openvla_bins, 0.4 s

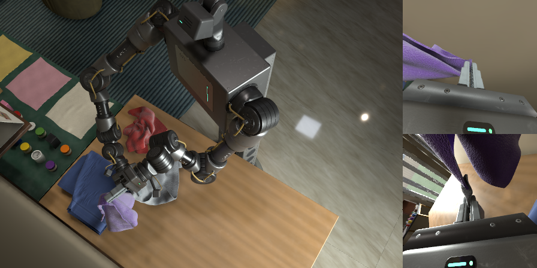R -266 251 1607, 50 86 -6, -80 49 34, 5. L -301 209 1262, -79 60 -9, -17 -36 -92, 4. Base. Camera 2482, -3 -45 -89

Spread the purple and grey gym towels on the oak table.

130 129 138 128 128 128 0 128 128 128 128 128 128 14 128 128 128
